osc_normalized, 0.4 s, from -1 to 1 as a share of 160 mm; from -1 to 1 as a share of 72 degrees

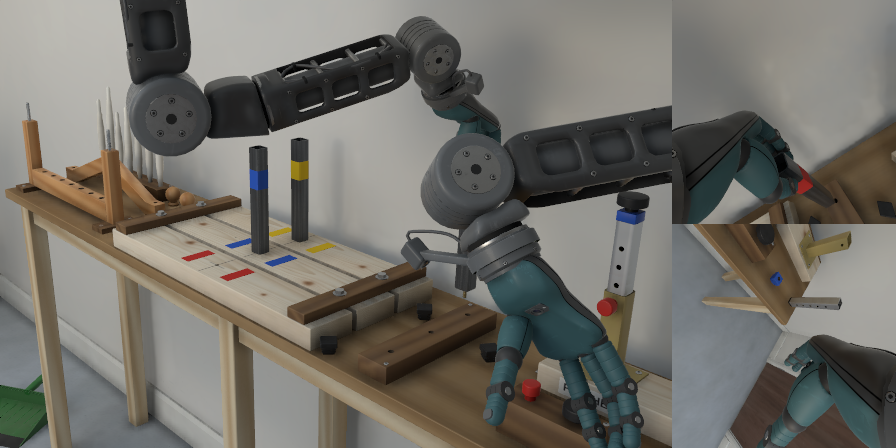R -235 -246 197, -76 -11 -64, 45 -79 -41, 96, tips 15 -12 123, 21 106 124, 4 106 125, -13 107 122. L 324 -119 252, 0 0 -100, -86 52 0, 20, tips 16 -28 124, 24 -63 125, 7 -63 125, -10 -42 57. Base. Camera -816 -216 565, 91 25 -33, 27 -96 1

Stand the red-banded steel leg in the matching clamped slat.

[0.000, 0.000, 0.000, 0.000, 0.000, 0.000, -1.00, 0.000, 0.000, 0.000, 0.000, 0.000, 0.000, 0.000, 0.000, 0.000, 0.000, 0.000, 0.000, 0.206, 0.366, 0.148, -0.001, 0.002, 0.186, 0.89, 0.000, 0.000, 0.000, 0.000, 0.000, 0.000, 0.000, 0.000, 0.000, 0.000, -0.005, -0.010, 0.000, 0.000, 0.000]
